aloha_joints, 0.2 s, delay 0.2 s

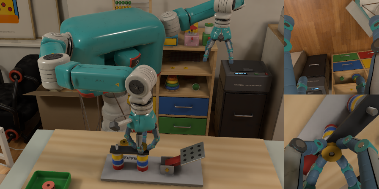R joints 97 41 -72 58 95 -96 -100, 608 -206 107, 0 0 -100, -74 67 0, 24, tips 0 -18 122, 19 0 123, 0 19 122, -18 0 123. L joints 94 92 -61 126 -64 97 -31, 353 322 182, 0 0 -100, 0 -100 0, 126, tips 0 73 123, 73 0 123, 0 -73 123, -73 0 123. Torso joints 297. Camera 1215 -562 684, -75 44 -50, 52 86 -2
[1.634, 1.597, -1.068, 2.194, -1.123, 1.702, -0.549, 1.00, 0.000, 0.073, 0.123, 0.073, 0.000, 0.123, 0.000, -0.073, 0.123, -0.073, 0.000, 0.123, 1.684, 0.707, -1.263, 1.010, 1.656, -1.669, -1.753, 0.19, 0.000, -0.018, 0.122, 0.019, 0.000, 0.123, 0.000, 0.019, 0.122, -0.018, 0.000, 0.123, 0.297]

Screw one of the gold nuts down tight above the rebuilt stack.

[1.615, 1.594, -1.048, 2.195, -1.126, 1.706, -0.546, 1.00, 0.000, 0.073, 0.123, 0.073, 0.000, 0.123, 0.000, -0.073, 0.123, -0.073, 0.000, 0.123, 1.689, 0.711, -1.276, 1.012, 1.669, -1.661, -0.856, 0.07, 0.000, -0.004, 0.115, -0.004, 0.000, 0.110, 0.000, -0.001, 0.111, 0.005, 0.000, 0.110, 0.297]
